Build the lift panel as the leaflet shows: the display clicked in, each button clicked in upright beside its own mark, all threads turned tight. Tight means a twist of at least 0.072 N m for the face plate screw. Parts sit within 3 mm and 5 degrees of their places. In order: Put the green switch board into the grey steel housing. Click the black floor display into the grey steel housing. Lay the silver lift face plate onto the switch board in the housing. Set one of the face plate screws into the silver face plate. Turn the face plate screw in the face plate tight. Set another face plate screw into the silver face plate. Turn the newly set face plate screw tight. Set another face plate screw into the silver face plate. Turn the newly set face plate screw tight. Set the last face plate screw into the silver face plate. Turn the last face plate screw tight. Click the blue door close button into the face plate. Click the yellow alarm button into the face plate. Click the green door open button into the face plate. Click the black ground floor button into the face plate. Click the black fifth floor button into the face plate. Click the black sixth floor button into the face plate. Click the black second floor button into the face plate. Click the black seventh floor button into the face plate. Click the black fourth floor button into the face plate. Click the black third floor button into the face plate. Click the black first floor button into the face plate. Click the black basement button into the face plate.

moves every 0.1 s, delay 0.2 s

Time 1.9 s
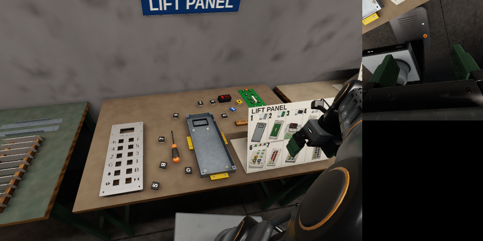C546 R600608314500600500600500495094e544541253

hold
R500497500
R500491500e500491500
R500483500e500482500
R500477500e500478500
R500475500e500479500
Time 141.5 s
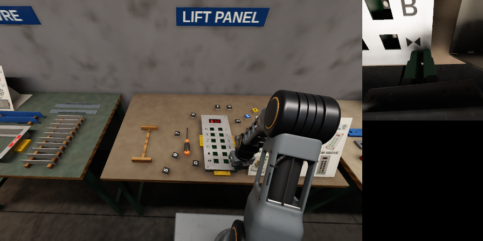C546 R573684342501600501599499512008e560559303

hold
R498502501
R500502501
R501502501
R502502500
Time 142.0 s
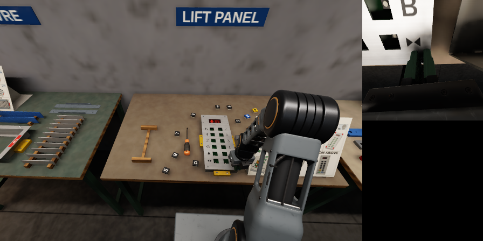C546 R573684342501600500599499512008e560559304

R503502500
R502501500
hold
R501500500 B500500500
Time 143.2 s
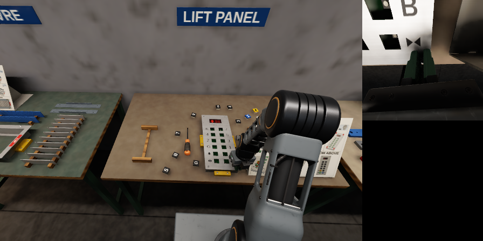C546 R573684342500600500599500510008e561559303

R501501500500550500500
R501501500500552500500
R500501500500552500500
R500501500500551500500
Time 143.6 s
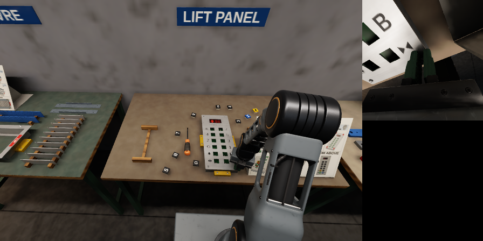C546 R573684342500600500584500445008e561559303

R500501500500551500500
R500501500500552500500
R500501500500552500500
R500501501501552500500
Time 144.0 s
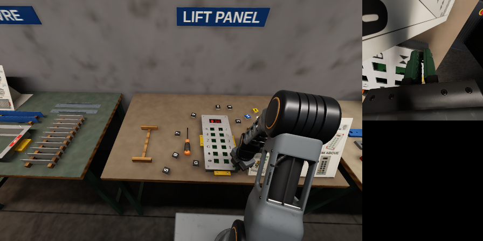C546 R573684341500600500522500403008e561559303

R500501501501551500500
R500501501500549500510
R500501501500534500507
R500501501501514500500
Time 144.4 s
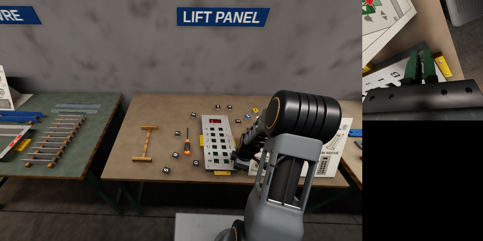C546 R573684341500600500449500414008e561559303

R500501501501485500500
R500501501500461500500
R500500501500450500500
R500499501500447500500
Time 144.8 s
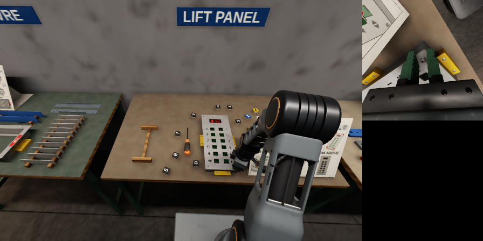C546 R573684341500600500463500407015e561559303

R500500500500447500500
R500500500500448500500
R500500500500447500500
R500499500500447500500
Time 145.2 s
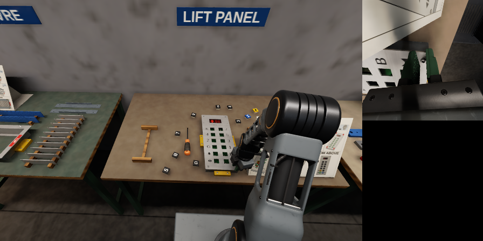C546 R573684342500600500541500409015e561559303

R500499500500447500500
R500500500500448500485
R500500500500448499500
R500500500500450499500
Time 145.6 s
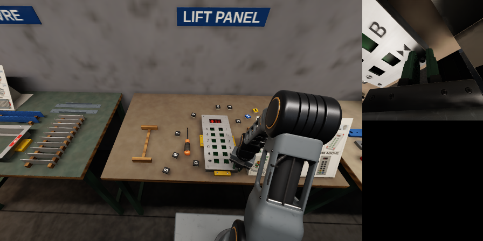C546 R573684342499600500594501465015e561559303

R499500500500469500500
R500500500
hold
hold
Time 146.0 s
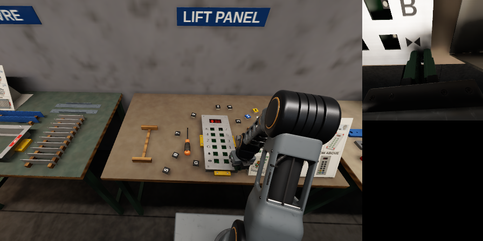C546 R573684342500600500599500512008e561559303

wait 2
R500500500500521500500
R500500500500543500500
R500500500500551500500
R500500500500551500500
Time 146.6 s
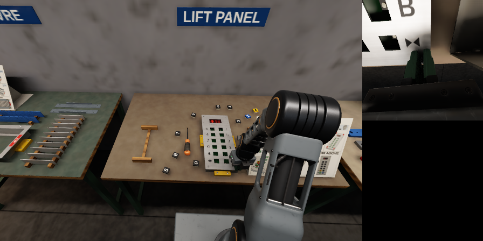C546 R573684342500600500600500490008e561559303

R500500500500551500500
R500500500500551500500
R500500500500551501500
R500500500500551501500
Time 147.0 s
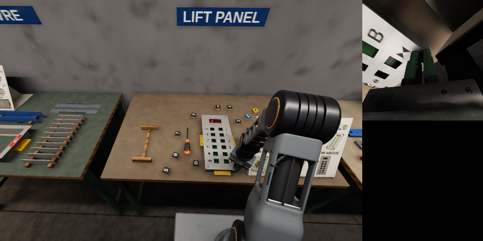C546 R573684341500600500564500423008e561559303

R500500501500551500500
R500500501500551500500
R500500501501550500500
R500500501501549500510
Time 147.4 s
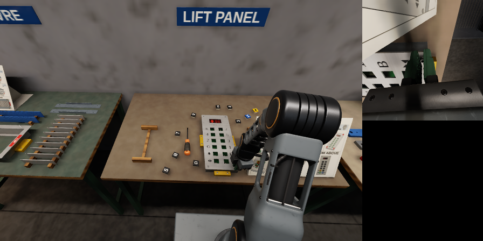C546 R573684341500600500492500400008e561559303

R500500501500533500507
R500500501500513500500
R500500502501484500500
R500500501501460500500
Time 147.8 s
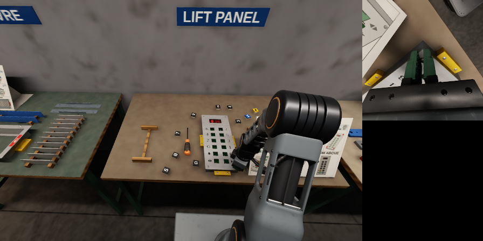C546 R573684341500600500439500421008e561559303

R500500500500450500500
R500500500500447500500
R500500500500447499500
R500500499500447499500
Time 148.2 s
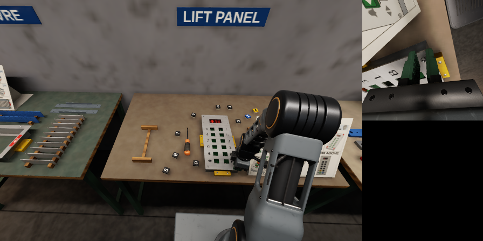C546 R573684342500600500492500400015e561559303

R500499500500447500500
R500499500500448500500
R500500500500447500500
R500500500500447500485
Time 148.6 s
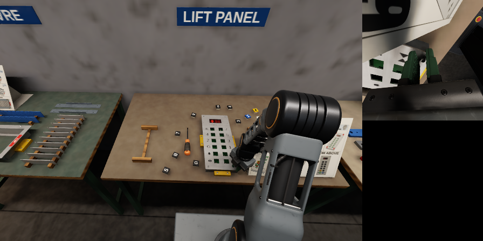C546 R573684342500600500566501425015e561559303

R500500500500447499500
R500500500500451499500
R500500500499470500500
R500500500500490500500
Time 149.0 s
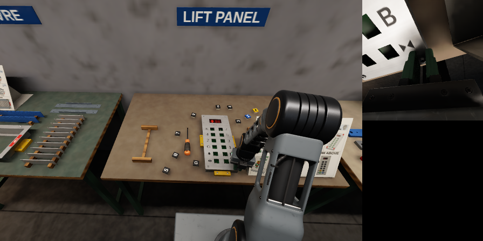C546 R573684342500600500600500495008e561559303

R500500500500498500500
hold
hold
hold
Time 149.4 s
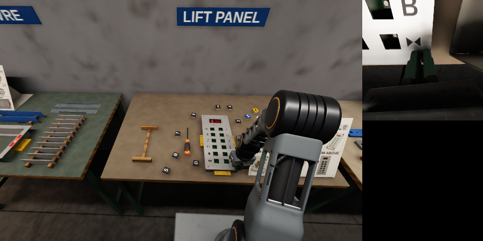C546 R573684342500600500599500513008e561559303

R501500500500522500500
R501500500500543500500
R500500500500551500500
R500500500500551500500
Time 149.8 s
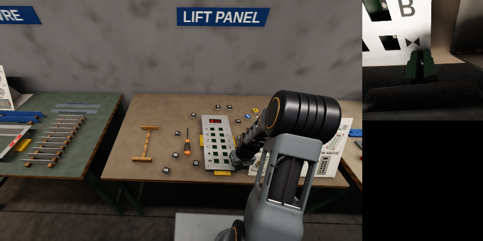C546 R573684342500600500600500490008e561559303

R500500500500551500500
R500500500500551500500
R500500500500551500500
R500500500501551500500
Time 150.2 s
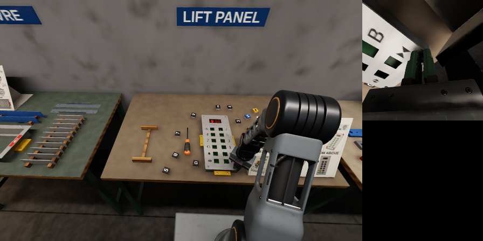C546 R573684342500600500564500424008e561559303

R499500500501551500500
R499500501501551501500
R499500501500552501500
R499500501500548500510
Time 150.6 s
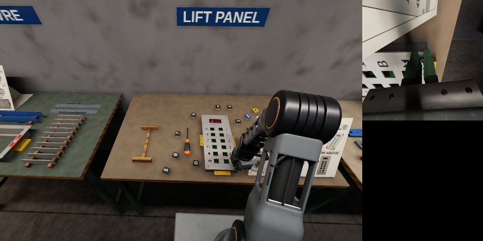C546 R573684341500600500492500400008e561559303

R500500501500534500507
hold
R500500502501484500500
R499500500501459500500
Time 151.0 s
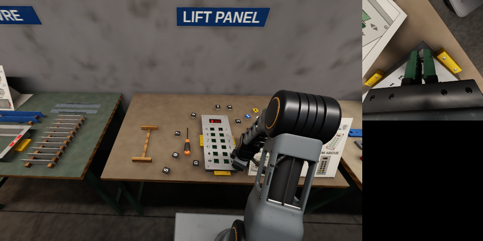C546 R573684341500600500438500421012e561559303

R499500500500449500500
R500500500500447500500
R501500500500447500500
R500500500500448500500
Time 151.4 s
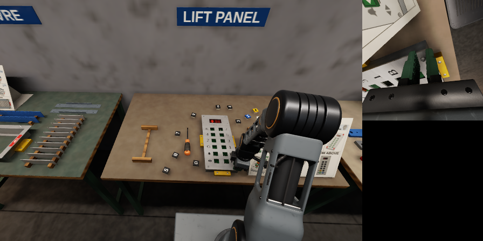C546 R573684342500600500492500400015e561559303

R500500500500448499500
R500500500500447499500
R500500500500447500500
R500500500500447500485
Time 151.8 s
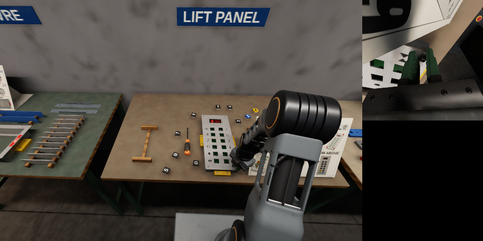C546 R573684341500600500566500425015e561559303

R500500500500447500500
R500500500500451499500
R500500500500469499500
hold
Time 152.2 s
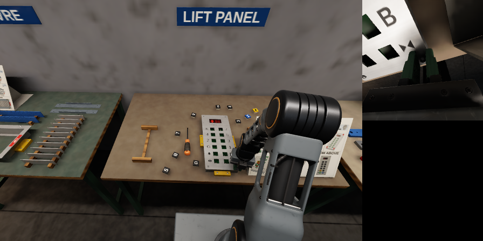C546 R573684342499600500600501494009e561559303

hold
hold
hold
hold
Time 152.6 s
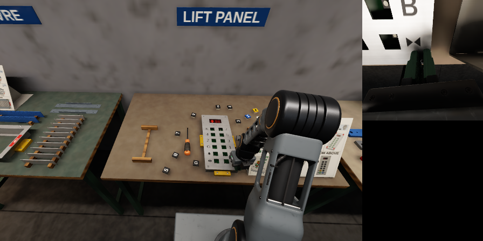C546 R573684342500600500599500512008e561559303

R500500500500521500500
R500500500500543501500
R500500500500550501500
R500500500500550500500
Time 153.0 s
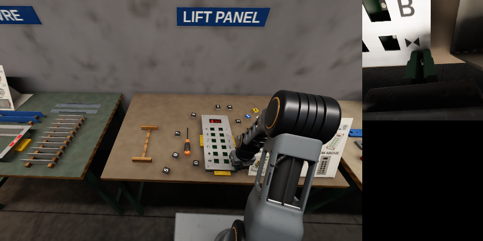C546 R573684342500600500599500490008e561559303

R500500500500551500500
R500500500500551501500
R500500500500552501500
R500500500500551500500
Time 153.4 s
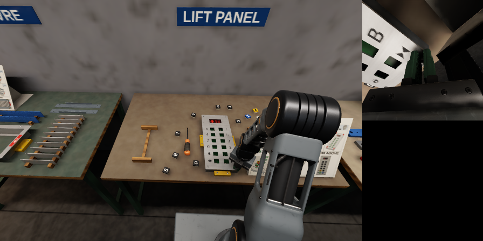C546 R573684341500600500564500424008e561559303

R500500501500551500500
R500500501500551500500
R500500501501551500500
R500500501501548500510
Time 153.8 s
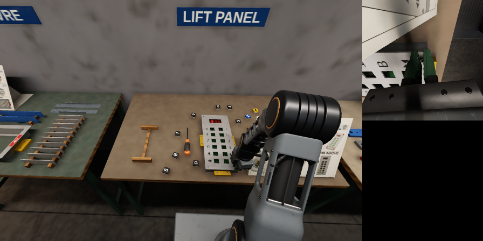C546 R573684341500600500492500400008e561559303

R500500501501534500507
hold
R499500501500484500500
R499500500500460500500
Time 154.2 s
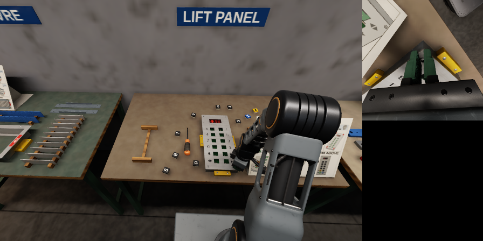C546 R573684341500600500438500421017e561559303

R500500500500449500500
R501499500500447500500
R500499500500447500500
R500500500500447500500
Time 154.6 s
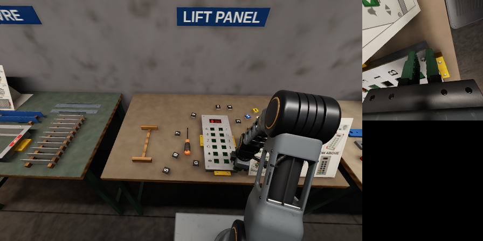C546 R573684342500600500492500400015e561559303

R500500500500447499500
R500500500500448499500
R500500500500448500500
R500500500499447500485
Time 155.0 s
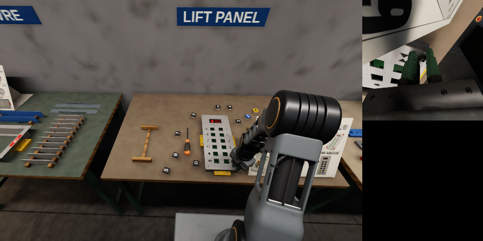C546 R573684342500600500566500425015e561559303

R500500500500447500500
R500500500500451500500
R500500499500470500500
R500500500500489500500
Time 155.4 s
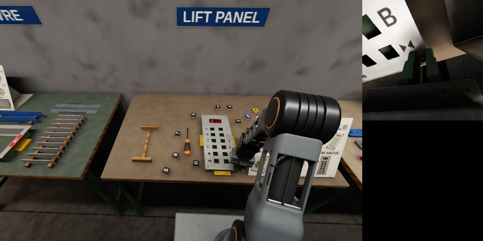C546 R573684342499600500600501494015e561559303

hold
hold
hold
hold
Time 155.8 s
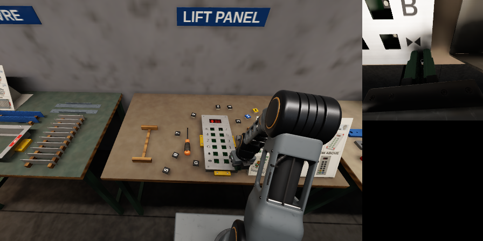C546 R573684342499600500599501512008e561559303

R500500500500521500500
R500500500500543500500
R500500500500550500500
R500500500500551500500
R500500500500551500500
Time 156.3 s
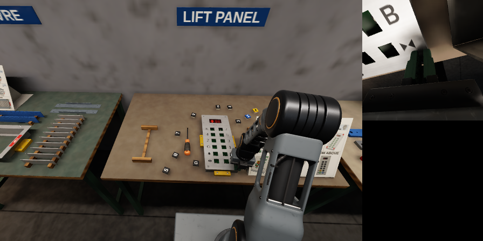C546 R573684342500600500592500462008e561559303

R500500500500551500500
R500500500500551501500
R499500500500552501500
R499500500500551500500
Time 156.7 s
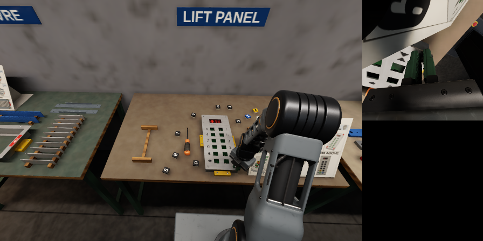C546 R573684341500600500539500408008e561559303

R499500501500551500500
R499500501500551500500
R499500501501548500510
R499500501501534500507
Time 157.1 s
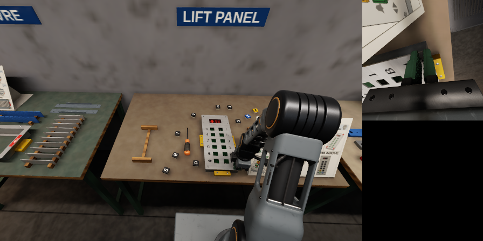C546 R573684341500600500464500407008e561559303

hold
R500500501500484500500
R500500500500460500500
R500500500500449500500
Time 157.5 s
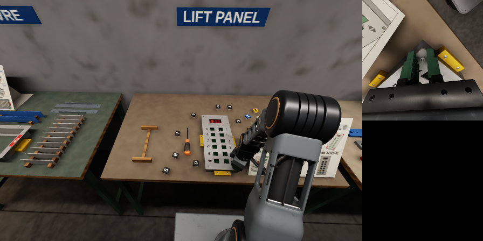C546 R573684341500600500447500415015e561559303

R500500500500448500500
R500500500500447500500
R500500500500448500500
R500500500500447500500
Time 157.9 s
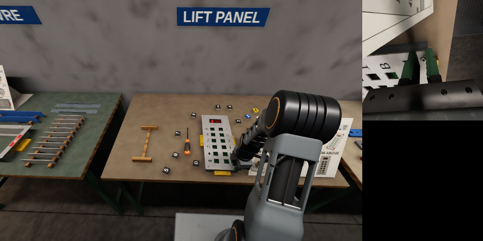C546 R573684341500600500521500402015e561559303

R501500500500447500500
R501500500500447499500
R500500500500447499485
R499499500499447500500
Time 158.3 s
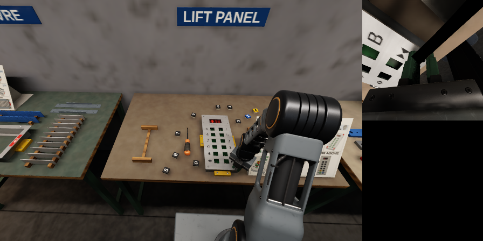C546 R573684341500600500585500447015e561559303

R500499500499451500500
R500500500500470500500
R500500500500489500500
hold
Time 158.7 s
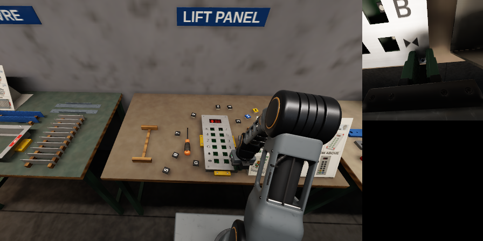C546 R573684341500600500599500510009e561559303

hold
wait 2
R500500500500522500500
R500500500500544500500
R500500500500550500500
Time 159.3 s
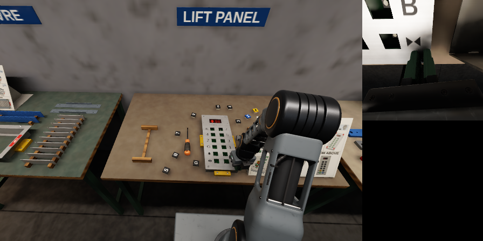C546 R573684341500600500600500508008e561559303

R500500500500551500500
R500500500500551500500
R500500500501552500500
R500500500501552500500
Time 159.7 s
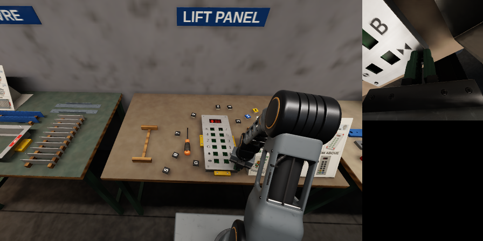C546 R573684341500600500578500437008e561559303

R500500501500551500500
R500500501500551501500
R500500501500550501500
R500500501500551500500
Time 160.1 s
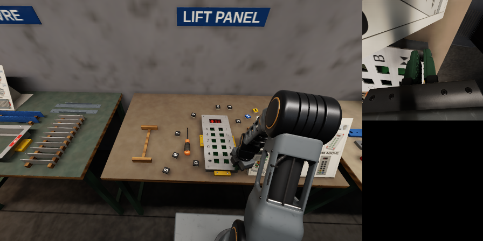C546 R573684341500600500511500401008e561559303

R500500501500548500510
R500500501501534500507
hold
R500500501500485500500
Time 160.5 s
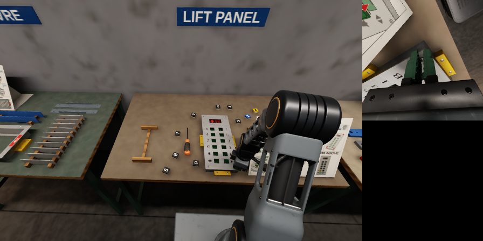C546 R573684341500600500443500418008e561559303

R500500500500460500500
R500500500500449500500
R500500500500447499500
R500500500500447499500
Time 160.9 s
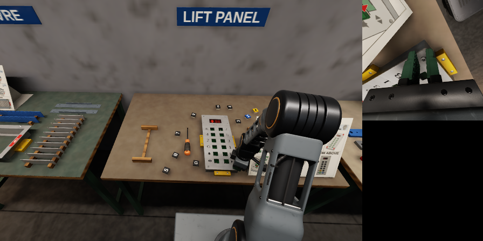C546 R573684342500600500472500404015e561559303

R500500500500447500500
R500500500500447500500
R500500500500447500500
R500500500500447500500
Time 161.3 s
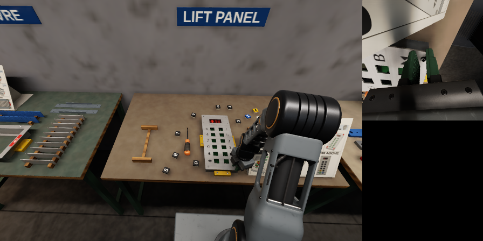C546 R573684342500600500549500413015e561559303

R500500500500447500485
R500500500500447499500
R500500500500451499500
R500500500500469500500
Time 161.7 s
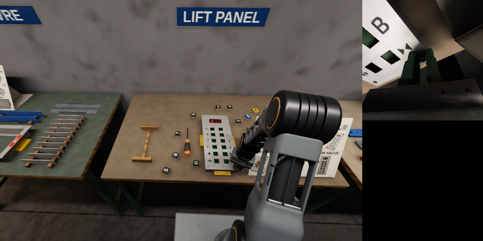C546 R573684342499600500597501475015e561559303

hold
hold
hold
hold
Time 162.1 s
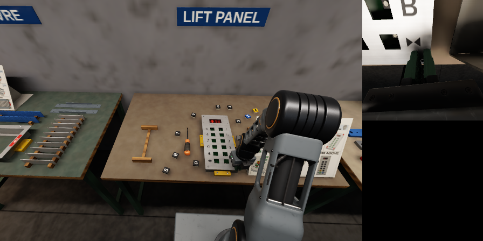C546 R573684342500600500599500512008e561559303

hold
R500500500500521500500
R500500500500543500500
R500500500500551500500
R500500500500551500500
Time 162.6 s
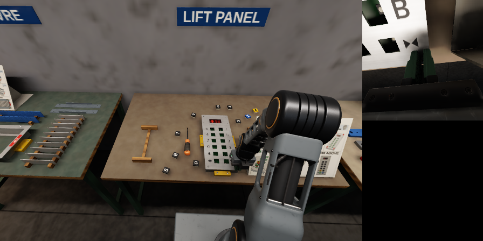C546 R573684342500600500598500480008e561559303

R500500500500551500500
R500500500500551501500
R500500500500551501500
R499500500500551500500
